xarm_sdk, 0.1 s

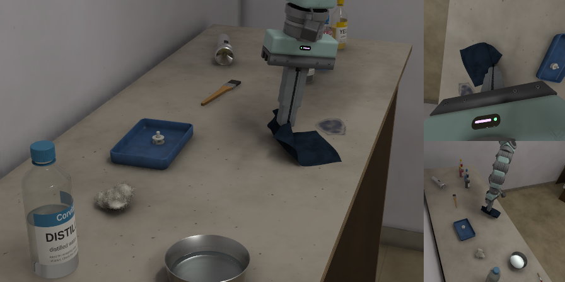R 385 -15 57, 7 -12 -99, 52 -84 14, 2. Camera 1455 251 522, -85 -32 -42, -35 94 0
arm.set_servo_cartesian([385.2, -14.7, 56.6, 172.0, -0.1, 31.7])
arm.set_gripper_position(17)

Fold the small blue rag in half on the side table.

arm.set_servo_cartesian([384.9, -14.4, 56.1, 172.1, -0.1, 31.8])
arm.set_gripper_position(28)
